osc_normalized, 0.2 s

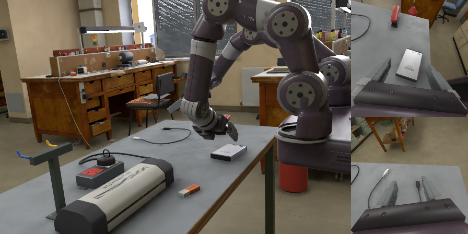R 716 -175 926, 76 32 -57, 38 -92 -1, 64. L 358 57 905, 9 -79 -60, -99 -12 1, 94. Base. Camera -148 993 1220, 57 -79 -22, -82 -58 -7

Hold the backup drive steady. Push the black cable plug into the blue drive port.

[0.131, -0.033, -0.189, 0.003, 0.015, -0.024, -0.33, -0.023, -0.048, -0.076, -0.031, -0.010, -0.181, -1.00, 0.000, 0.000, 0.000]
